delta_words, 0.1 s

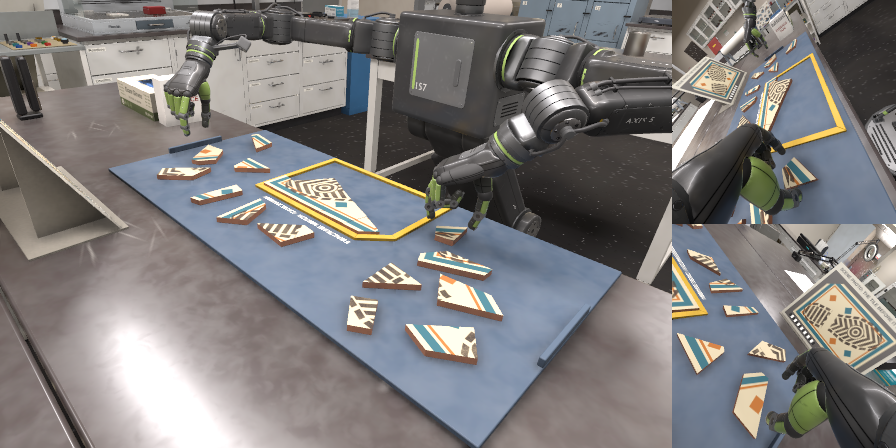R -307 315 987, -1 100 -1, -36 -1 -93, 33, tips 15 13 125, 15 79 125, 6 43 74, -10 40 66, -21 39 60. L 199 349 649, -3 100 1, 90 3 -44, 35, tips 15 -13 124, 15 -81 126, 6 -43 74, -10 -40 66, -22 -40 59. Base. Camera 399, 1 49 87, 100 -2 0

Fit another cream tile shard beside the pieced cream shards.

R right 0 tipaway 0t500500500i500500500m500500500r500500500l500500500 L left 3 down 9 near 2 open 1t500500500i500500500m500500500l500500500 B500500500
